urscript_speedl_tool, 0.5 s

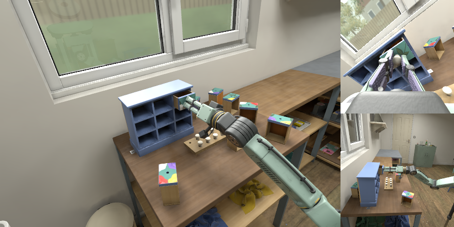R 50 331 661, -51 -1 86, 69 59 42, 19. Base. Camera 528, -5 48 87, 100 10 0

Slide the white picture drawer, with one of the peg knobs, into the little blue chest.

speedl(in_tool([-0.002, 0.000, 0.078, 0.00, 0.00, -0.01]), a=5)
rq_move(254)
set_base([0.000, 0.000, 0.000])
